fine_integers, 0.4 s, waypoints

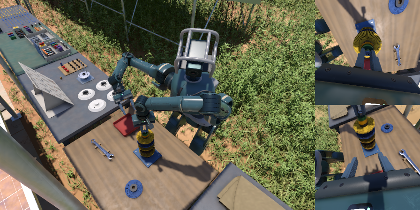R 374 -189 1025, 13 75 -65, 99 -17 0, 59. L 408 -6 1039, 0 -2 -100, 88 -47 1, 16. Base. Camera 748 480 1836, -47 -52 -72, -73 69 -2
37406,-18917,102512,-18692,-15732,-8693,5851,40838,-561,103939,26795,16062,-162,1619,0,0,0

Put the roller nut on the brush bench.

37413,-18910,102504,-18693,-15732,-8700,5851,40882,-436,104344,22255,21945,-198,937,-10,1,1
